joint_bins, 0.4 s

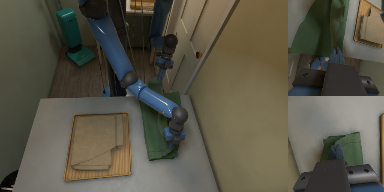R joints -10 33 72 -11 -90 38, 678 -158 117, 27 -16 -95, -50 -87 0, 5. L joints -26 -15 146 14 -100 6, 344 29 205, 34 -44 -83, -48 -84 24, 2. Torso joints 685. Base. Camera 746 -495 937, -40 41 -82, 60 79 10

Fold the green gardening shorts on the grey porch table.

128 128 127 128 128 128 4 129 128 128 129 128 127 0 128 128 128 128
